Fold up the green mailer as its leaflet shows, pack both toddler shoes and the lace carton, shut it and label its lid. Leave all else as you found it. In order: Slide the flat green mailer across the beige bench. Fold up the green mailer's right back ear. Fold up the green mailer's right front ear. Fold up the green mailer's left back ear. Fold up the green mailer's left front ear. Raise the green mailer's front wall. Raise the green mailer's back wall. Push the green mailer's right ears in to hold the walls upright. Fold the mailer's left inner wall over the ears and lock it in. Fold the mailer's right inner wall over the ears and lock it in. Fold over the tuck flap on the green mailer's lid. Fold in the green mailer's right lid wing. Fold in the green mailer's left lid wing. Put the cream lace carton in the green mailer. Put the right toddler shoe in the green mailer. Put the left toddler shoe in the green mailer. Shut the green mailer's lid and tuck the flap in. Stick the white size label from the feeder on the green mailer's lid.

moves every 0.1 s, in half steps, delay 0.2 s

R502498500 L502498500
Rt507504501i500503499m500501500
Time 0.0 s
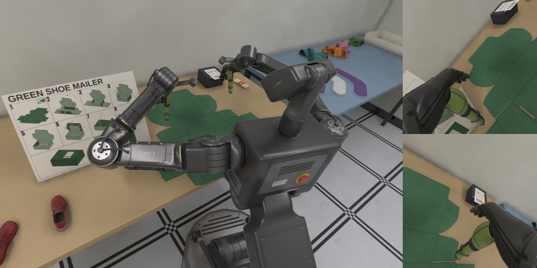C541 R544646510500600501469499595096t515488623i521606624m504606625r487607622l472604602e625625487 L476648451501600501531501405096t515512623i521394624m504394625r487393622l472396602e443639376

Rt537527501i501509496m500509499r500504499
Rt558557487i503525486m500522495r499513495l497504497
Rt551582467i505531479m500539482r497528485l494509493
Rt512589453i505530475m500536479r495531480l490516486
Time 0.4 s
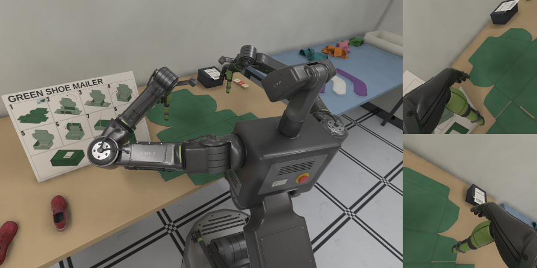C541 R544646510500600501469500595096t537501625i522610622m504612625r487609621l472604602e625624487 L476648452501600501531500405096t515512623i521394624m504394625r487393622l472396602e443639376

Rt487563462l491516485
Rt479533481i501506493m501510491r498511489l493513486
Rt487511495i500503496r499505495l497506493
Rt493504499r500503497l498504495
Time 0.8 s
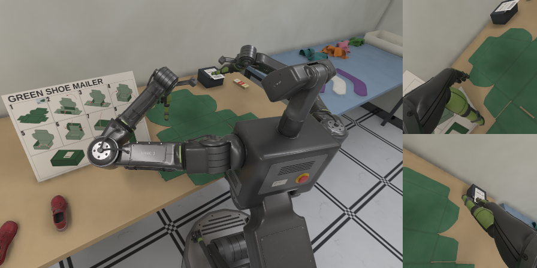C541 R544646510500600501469500595035t566596578i526641600m504651604r483641602l463618591e625624487 L476648452501600501531500405096t515512623i521394624m504394625r487393622l472396602e443639376

R504494497t495503500l499502497 L504494497
R504486497t497502499e500488500 L504486497e500488498
R502476500l499502497e500476500 L502474500e500476498
R502464500t501500499e500466500 L502464500e500464498
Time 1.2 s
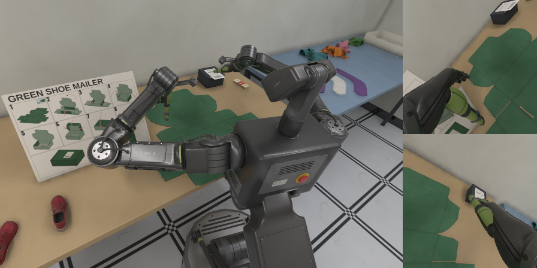C541 R545645510500600501469500595030t557603576i526641601m505654602r482645598l460621587e625624487 L476648451501600501531500405096t515512623i521394624m504394625r487393622l472396602e443639376

R502456500t501500499e498460500 L502456500e500462502
R502446498e498454500 L502446498e501458506
R502446498t499501500e498452500 L502444498e501454506
R504452497e500454500 L504450499e500454500
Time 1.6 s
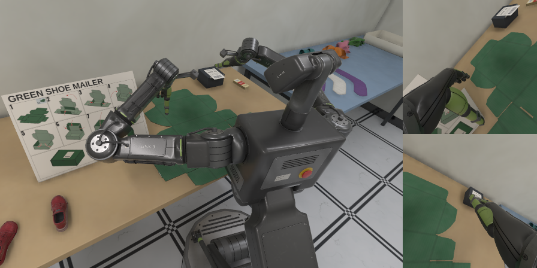C541 R544637510500600501469500595029t557603575i526641601m505654602r482645598l460621588e625617487 L476639451501600501531500405096t515512623i521394624m504394625r487393622l472396602e443632376

R504454497e500456500 L504452499e500454500
R504456499t500500499e500456500 L502454498e500454498
R502458500t499500500e500460500 L502458498e500460498
R502458498t499500500e498460500 L502458498e500462500
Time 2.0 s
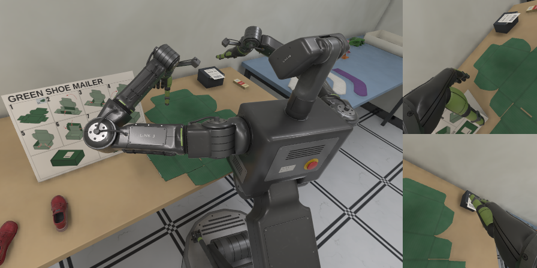C541 R545627510500600501469500595029t557604574i526641601m505654602r482645598l460621587e625607487 L476628452501600501531500405096t515512623i521394624m504394625r487393622l472396602e443622377

R502458498e500462500 L502458500e500460500
R504462497t498501500e500464500 L502462500e500464500
R504464499e500466500 L504464499e500466500
R502464500t501500500e500464500 L504462497e500464498
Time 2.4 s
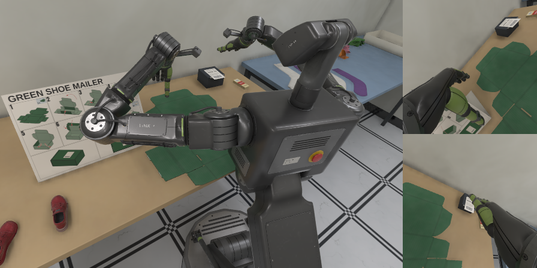C541 R544618510500600501469500595029t556603574i526641601m505654602r482645598l460621587e625598487 L475620451501600501531500405096t515512623i521394624m504394625r487393622l472396602e443613377

R502464498e500466500 L504464497e500464498
R504466497t501500500l500502497e500470500 L502466498e500470500
R504466497e498470500 L502466500e500472502
R502466500e500468500 L504466499e500468500
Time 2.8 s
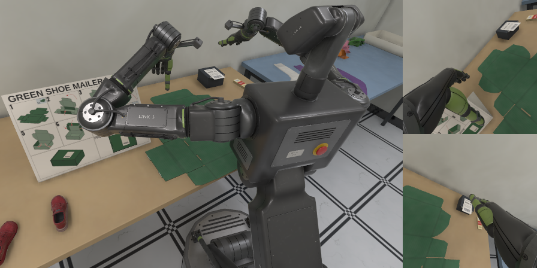C541 R544611510500600501469500595029t557604574i526641601m505654602r482645598l460621587e625591487 L476613451501600501531500405096t515512623i521394624m504394625r487393622l472396602e443605377

R502464500e498466500 L504462499e500466500
R504460497t501500500e500462500 L502460498e502460500
R504460497e500460500 L502460498e499458494
R504470497e500468500 L504470497e501462492
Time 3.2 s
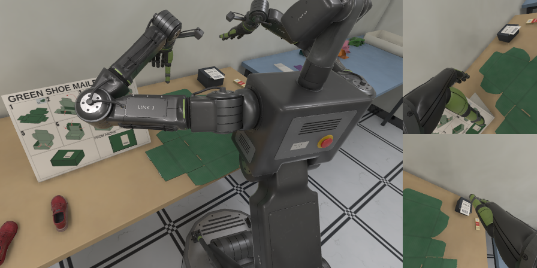C541 R544603510500600501469500595028t556604574i526641601m505654602r482645598l461621588e625584487 L476605452501600501531501405096t515512623i521394624m504394625r487393622l472396602e443598377

R502482498t499500500e500480500 L504480497e501476494
Le499492496
hold
hold
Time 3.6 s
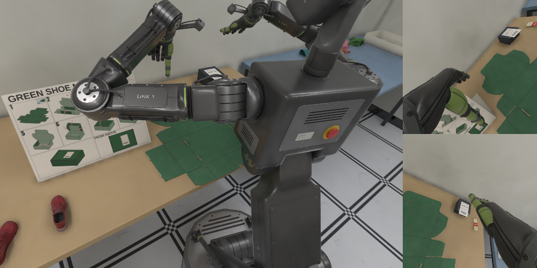C541 R544598509500600501469500595029t558603574i526641600m505654602r482645598l461621588e625576487 L476600451501600501531501405096t515512623i521394624m504394625r487393622l472396602e443591376

Rt497501500
R504496499t500501500 L504496499
Rt501500500 B498500501
Rt501500500 B491498506
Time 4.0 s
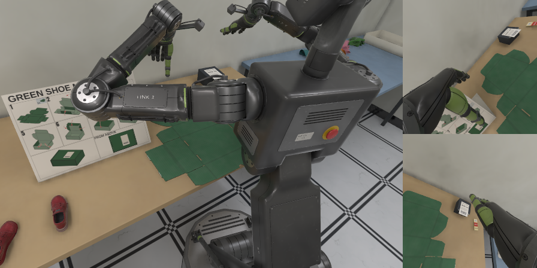C541 R544598509500600501469500595028t555604574i526641600m505654602r482645598l461621588e625577487 L476600451501600501531501405096t515512623i521394624m504394625r487393622l472396602e443591375

B479495515
Rt501499500 B466492525
B455489533
Rt499500500 B447487538
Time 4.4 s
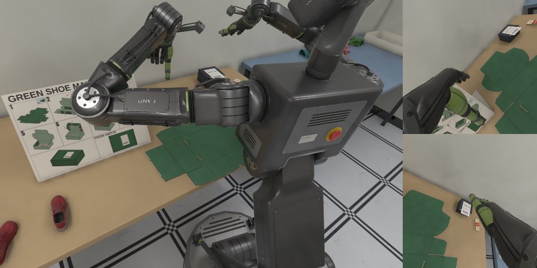C541 R543599505501600500466500594029t556604574i526641600m505654602r482645598l461621587e625577485 L476601445501600500534500406096t515512623i521394624m504394625r487393622l472396602e445591369

B442485542
B439485544
B441485543
B445486540
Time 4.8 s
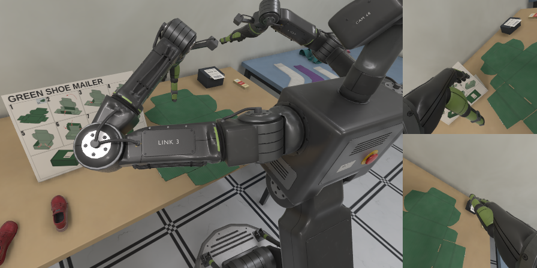C541 R543598478500600501455499589029t556604574i526641600m505654602r482645598l460621587e626576470 L483600410500600501545501411096t515512623i521394624m504394625r487393622l472396602e459590335

B452487536
B461490529
B472494520
B485497511
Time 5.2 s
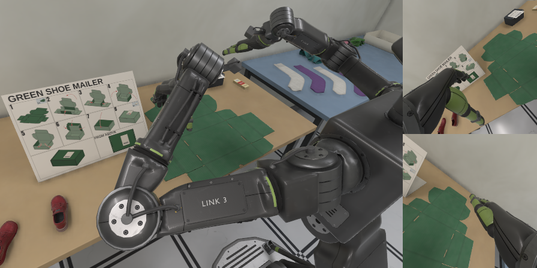C541 R545598453500600501445499584029t555604574i526641600m505654602r482645598l460621587e628577455 L494600379500600501555501417096t515512623i521394624m504394625r487393622l472396602e480591301

hold
hold
hold
hold
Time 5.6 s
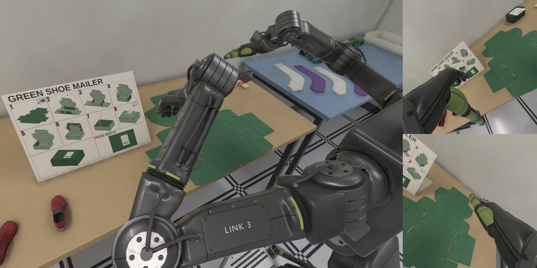C541 R546598447500600501443499582029t555604574i526641600m505654602r482645598l460622587e629577450 L497600372500600501557501418096t515512623i521394624m504394625r487393622l472396602e487591290

hold
hold
hold
hold
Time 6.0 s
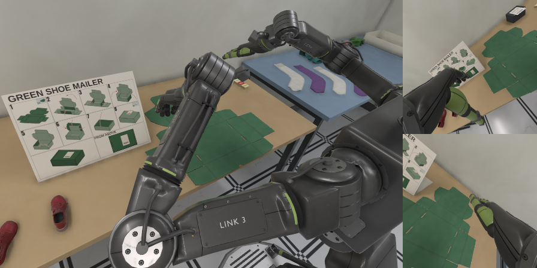C541 R545598448500600501443499582029t555604574i526641600m505654602r482645598l460622587e629577450 L497600372500600501557500418096t515512623i521394624m504394625r487393622l472396602e487591291

hold
hold
R501498494496500503500
R498502488493498505500
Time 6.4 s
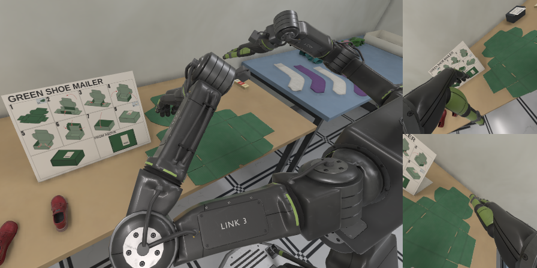C541 R545598448500600501443500582029t555604574i526641600m505654602r482645598l460622587e629577450 L496600373500600501557500418096t515512623i521394624m504394625r487393622l472396602e487591290

R493506483487498508500e504502501 L504496497
R486510478481498511500e504504501
R481510471476498514500e504508501
R478512463468500517500l500502497e502516502
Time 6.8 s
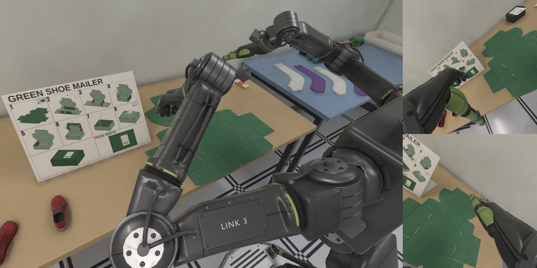C541 R544599445496600494442503581029t555604574i526641600m505654602r482645598l460622587e629577450 L497600372500600501557500418096t515512623i521394624m504394625r487393622l472396602e487591290

R477508455463500520500e509514503
R474502447455500523500e507518503
R473498441447504524500e509522505
R470486438441506525500e509518503
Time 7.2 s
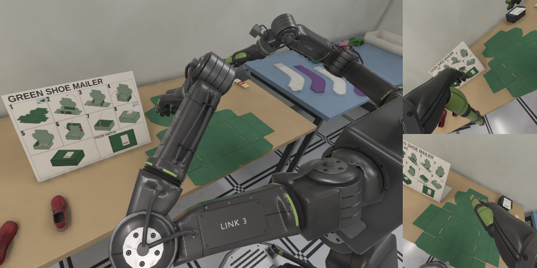C541 R537602435484594469440515578029t555604574i526641600m505654602r482645598l461622587e631579451 L496600372500600501557500418096t515512623i521394624m504394625r487393622l472396602e487591290

R472480438433508526500e515522504
R473464441425512528500e517526503
R474450449419516525500e512524502
R476438461413518524500e514526502
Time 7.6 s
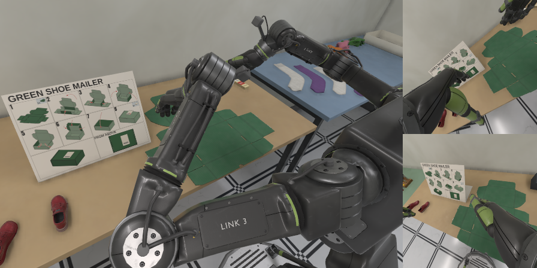C541 R530598421466565432438539568029t555604574i526641600m505654602r482645598l461622587e633584451 L496600372500600501557500418096t515512623i521394624m504394625r487393622l472396602e487591290

R478426477404522523500e516530502
R482418499398526520500e520534501
R486414524393528516500e516532500
R490416554389528515500e518530499
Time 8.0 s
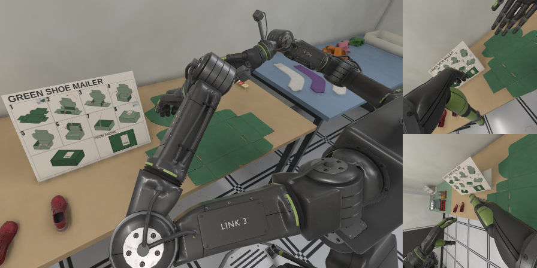C541 R523581413448503415438567541029t555604574i526641600m505654602r482645598l461622587e636589452 L496600372500600501557500418096t515512623i521394624m504394625r487393622l472396602e487591290

R496426578383528514500e520530499
R502442593374528509500e520534497
R509464598367524506500e519538495
R514488603365520505500
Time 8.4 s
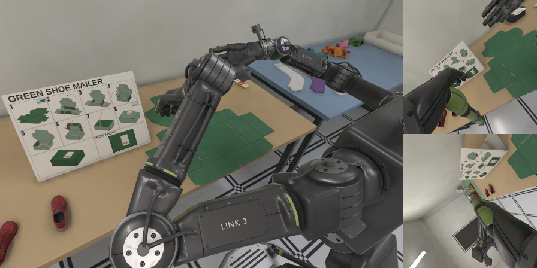C541 R520562427436437456434575490029t555604574i526641600m505654602r482645598l461622587e640596452 L496600372500600501557500418096t515512623i521394624m504394625r487393622l472396602e487591290

R516524607365520501500
R521558608362520497500
R525590599364522495500
R531620584365526492500
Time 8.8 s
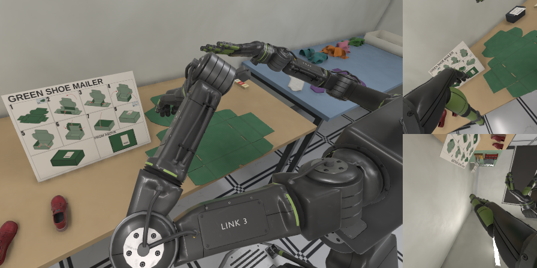C541 R522563453436434539428535441029t555604574i526641600m505654602r482645598l461622587e644603450 L496600372500600501557500418096t515512623i521394624m504394625r487393622l472396602e487591290

R536644563369528490500
R544660536373530487500
R553658516380534484500
R565638516394540482500
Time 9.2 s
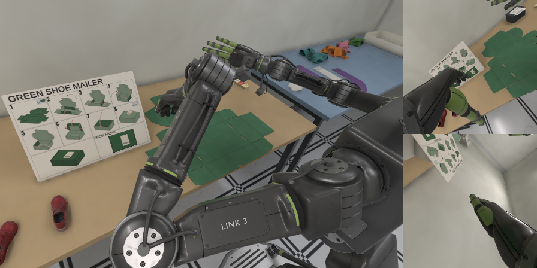C541 R529593472447506584416480449029t555604574i526641600m505654602r482645598l461622587e648610449 L497600372500600501557500418096t515512623i521394624m504394625r487393622l472396602e487591290

R578600535412548481500
R588570547426552481500
R590552545436550481500
R588540533440548481500
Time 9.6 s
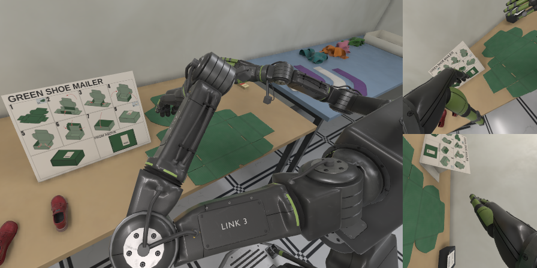C541 R545623477477571567405470499029t555604574i526642600m505654602r483645598l461622586e652616446 L496600372500600501557500418096t515512623i521394624m504394625r487393622l472396602e487591290

R586532517445544482500e506496501
R582526504449538484500i500501499e506500499
R574520495453534485500l499501499e506498501
R567514490457530484500e504498501
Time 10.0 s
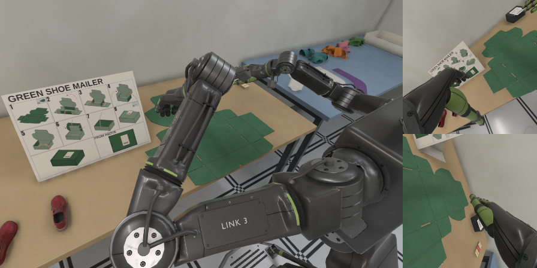C541 R564633482506595532409492541029t555604574i526642600m505654602r483645598l461622586e655615447 L497600372500600501557500418096t515512623i521394624m504394625r487393622l472396602e487591290

R560508485461526486500i500501498l499501498e502498502
R554504484468522487500l500502497e502496502
R548500484472518488500e502496502
R541496488476516490500i500500499l500502498e502496502
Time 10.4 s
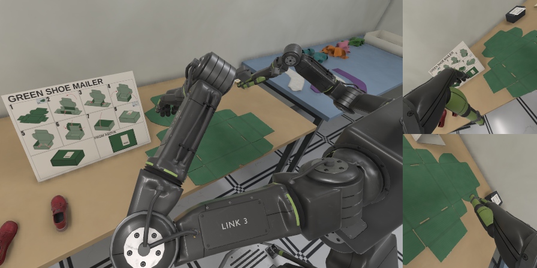C541 R579637478520598498420517558029t555604574i526642599m505654602r483645598l460623586e656615447 L497600372500600501557500418096t515512623i521394624m504394625r487393622l472396602e487591290

R538494494480512491500
R533490501485510492500i500501499
R525492502489508494500i501504495l499501498
R516494502493504495500
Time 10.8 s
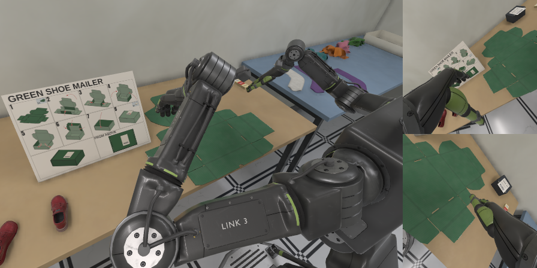C541 R588636476526594479429533562028t555604574i526639602m505654602r483645598l460624585e658614447 L497600372500600501557500418096t515512623i521394624m504394625r487393622l472396602e487591290

R508496501498502498500l500499500
Rl501499501
hold
hold
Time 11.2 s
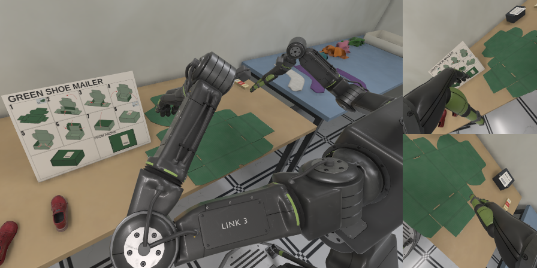C541 R590635476528593474432538563028t555604574i526640601m505654602r483645598l460623584e658613448 L497600372500600501557500418096t515512623i521394624m504394625r487393622l472396602e487591290

hold
hold
R502496500
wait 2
R504498497
hold
L502500500
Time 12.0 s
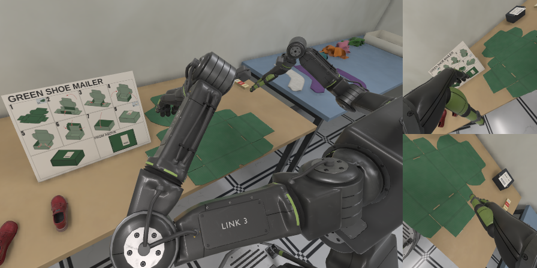C541 R590635476527593474432538563028t555604574i526640601m505654602r483645598l461623585e658612448 L497600372500600501557500418096t515512623i521394624m504394625r487393622l472396602e487591290

R500508502 L499522518498500500500
R497520505 L492552540494500499500
R495532509 L486574557492500499500
R494540511 L485582563492500499500
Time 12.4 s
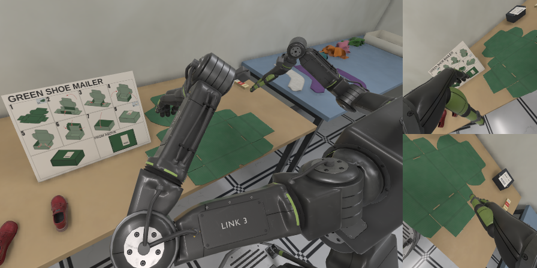C541 R590636476527593475432537563028t555604574i526640601m505654602r483645598l461623585e658613448 L496602374500600500557500418096t515512623i521394624m504394625r487393622l472396602e487592292

R495542509 L485582563492500501500
R495540509 L485582563492500501500
R495540509 L485582563494498499500
R495540509 L485582563494498499500
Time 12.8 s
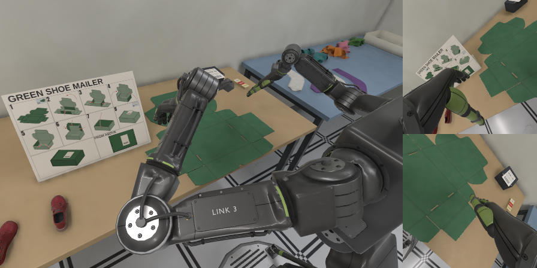C541 R589644479528593474432538563028t555604574i526640601m505654602r483645598l461623585e658616446 L492619387502600493557494418096t515512623i521394624m504394625r487393622l472396602e486601303

R493540509 L485582563492500501500
R493540509 L483584563492500501500
R495540509 L483584563494500501500
R495540509 L481582562494500501500
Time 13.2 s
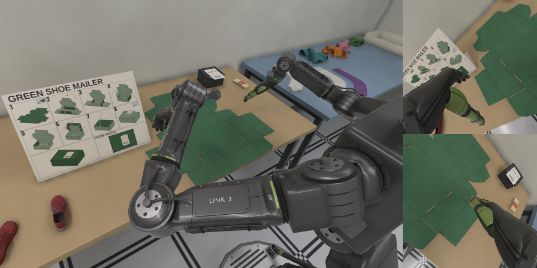C541 R587653481528593474432538563028t555604574i526640601m505654602r483645598l461623585e656619445 L489637401503599487558488419096t515512623i521394624m504394625r487393622l472396602e489610315

R493538509 L479582562494500501500
R493536509 L475582561496500501500
R497528507 L472574553
R499520504502500500500 L472562543e521510541
